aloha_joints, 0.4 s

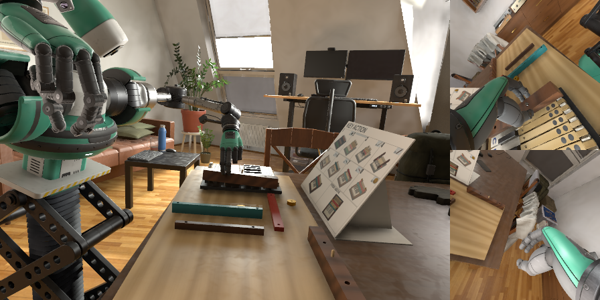R joints 140 97 -89 123 -90 90 -153, 423 -381 303, 1 0 -100, 100 -1 1, 21, tips 15 29 125, 24 65 126, 7 65 126, -10 40 66, -21 39 60. L joints 114 87 -106 117 116 -56 -55, 445 265 83, 7 -1 -100, -27 96 -3, 24, tips 16 -28 124, 25 -66 125, 6 -67 125, -10 -43 56, -22 -42 51. Torso joints 162. Base. Camera 712 -678 352, -27 94 -20, 96 29 5
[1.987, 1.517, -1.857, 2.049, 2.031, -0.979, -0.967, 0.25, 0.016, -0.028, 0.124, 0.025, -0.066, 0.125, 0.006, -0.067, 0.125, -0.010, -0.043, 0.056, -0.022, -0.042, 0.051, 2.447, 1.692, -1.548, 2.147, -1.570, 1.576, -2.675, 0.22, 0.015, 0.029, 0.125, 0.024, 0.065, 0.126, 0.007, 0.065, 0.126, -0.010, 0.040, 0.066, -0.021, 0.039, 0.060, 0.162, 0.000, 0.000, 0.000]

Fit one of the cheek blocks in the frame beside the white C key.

[2.005, 1.541, -1.837, 2.089, 1.996, -0.990, -0.937, 0.00, 0.020, -0.063, 0.109, 0.022, -0.049, 0.119, 0.005, -0.049, 0.117, -0.010, -0.043, 0.056, -0.022, -0.042, 0.051, 2.447, 1.699, -1.548, 2.151, -1.569, 1.575, -2.677, 0.22, 0.015, 0.029, 0.125, 0.024, 0.065, 0.126, 0.007, 0.065, 0.126, -0.010, 0.040, 0.065, -0.022, 0.039, 0.059, 0.162, 0.000, 0.000, 0.000]
